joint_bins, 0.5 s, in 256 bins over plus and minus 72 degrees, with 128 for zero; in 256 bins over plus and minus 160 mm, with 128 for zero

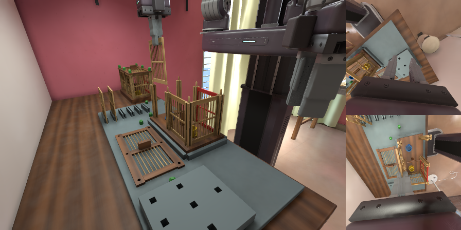R joints -12 12 20 108 8 40 -84, 401 -95 1135, -1 9 -100, -100 0 1, 3. L joints 26 25 19 113 0 23 -72, 367 340 1045, 1 0 -100, 71 71 0, 34. Torso joints 847. Base. Camera 650 434 1137, -45 -79 -43, -86 51 -3

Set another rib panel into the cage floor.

128 130 130 128 129 123 127 0 128 128 128 128 128 128 128 94 128 128 128 128
